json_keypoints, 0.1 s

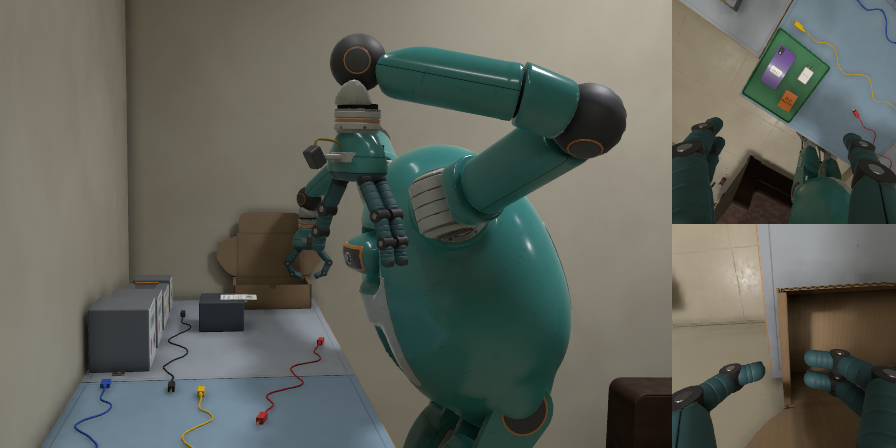R 167 -754 834, 0 -1 -100, 100 -3 0, 37, tips 0 -27 130, 12 27 130, -12 27 130. L 265 471 1092, 0 0 -100, 50 -87 0, 126, tips 0 75 145, 12 -74 147, -12 -74 147. Base. Camera 450 1436 1224, -16 -98 -10, -99 16 1
{"right": {"points": [166.3, -753.3, 953.7, 138.2, -753.4, 833.6, 195.0, -754.8, 833.8], "thumb": [0.0, -26.9, 130.0], "index": [11.5, 27.0, 129.9], "middle": [-11.5, 27.0, 130.1]}, "left": {"points": [264.6, 471.8, 1212.0, 301.7, 408.2, 1092.3, 228.6, 534.7, 1091.6], "thumb": [0.0, 75.1, 145.5], "index": [11.5, -74.0, 146.6], "middle": [-11.5, -74.0, 146.6]}, "base": [0.0, 0.0, 0.000]}

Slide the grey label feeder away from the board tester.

{"right": {"points": [165.9, -753.0, 980.6, 135.6, -752.9, 860.5, 196.4, -754.5, 860.6], "thumb": [0.0, -29.4, 130.3], "index": [11.5, 29.2, 130.3], "middle": [-11.5, 29.2, 130.3]}, "left": {"points": [265.1, 471.9, 1211.6, 302.2, 408.3, 1091.9, 229.1, 534.8, 1091.3]}, "base": [0.0, -0.2, 0.000]}
